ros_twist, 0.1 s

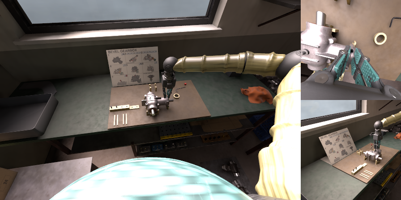R 714 -133 124, 0 1 -100, 5 -100 -1, 14. Base. Head -2 49. Camera 127 -4 735, 66 -2 -75, -3 -100 0

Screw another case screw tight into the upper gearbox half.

twist: {linear: {x: -0.025, y: 0.044, z: 0.004}, angular: {x: 0.04, y: 0.04, z: 0.67}}
gripper: {position: 0.013}
cmd_vel: {linear: {x: 0.000, y: 0.000}, angular: {z: -0.01}}
head: {pan: 0.00, tilt: 0.00}
